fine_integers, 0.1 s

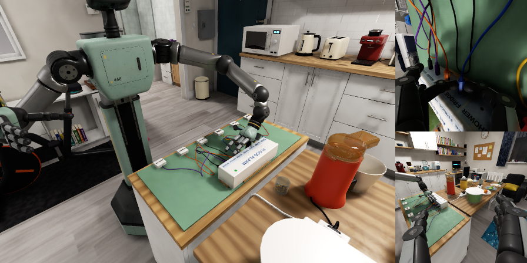R 467 -364 381, 71 69 -15, 71 -70 8, 126, tips 0 -75 145, 23 74 147, 0 74 147, -23 74 147. L 626 256 41, 5 -69 -72, 2 72 -69, 8, tips 0 14 129, 23 -78 145, 0 -12 131, -23 -78 145. Base. Camera 1065 -335 624, -66 53 -53, 64 77 -4
46690,-36376,38074,-19112,-8670,-16877,12610,0,-7532,14508,2303,7364,14674,0,7363,14674,-2303,7363,14674,62596,25559,4116,45,28592,-11513,827,0,1380,12874,2303,-7752,14497,0,-1217,13105,-2303,-7808,14492,0,0,0

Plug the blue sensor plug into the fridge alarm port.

46707,-36386,38069,-19106,-8675,-16888,12610,0,-7529,14510,2303,7361,14675,0,7361,14675,-2303,7361,14675,62455,25473,4044,63,28565,-11526,994,0,1539,12771,2303,-7715,14512,0,-1414,13005,-2303,-7773,14508,0,0,0
